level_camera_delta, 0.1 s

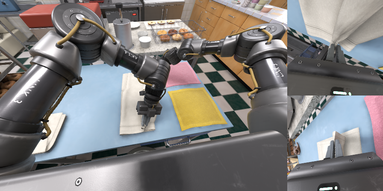R 60 462 592, -55 71 44, 82 55 12, 4. L 5 484 170, -21 86 -47, 94 31 14, 8. Base. Head -9 54. Camera 1375, 0 81 58, 100 0 0

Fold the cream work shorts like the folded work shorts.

R507524502499500502496 L506512501500500503496 E501500
